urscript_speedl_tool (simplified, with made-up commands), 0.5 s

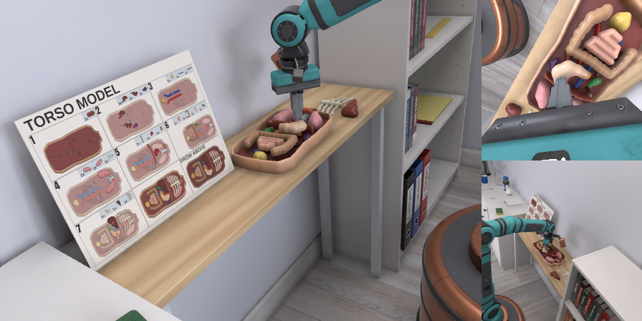R 86 463 1081, -1 100 0, -97 -1 -22, 0. Camera 1292, -6 47 88, 99 13 0

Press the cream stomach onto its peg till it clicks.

speedl(in_tool([-0.002, 0.001, -0.027, 0.00, 0.00, 0.00]), a=5)
rq_move(254)
